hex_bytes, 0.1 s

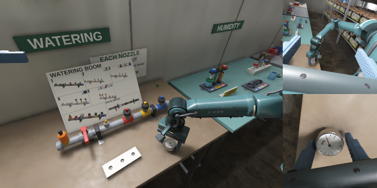R 123 517 328, 0 100 0, -85 0 53, 59. L -228 100 193, 98 7 20, 20 0 -98, 110. Base. Camera 549, 0 60 80, 100 0 0

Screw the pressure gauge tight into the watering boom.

800800800800800800949800800800800800800000800800800
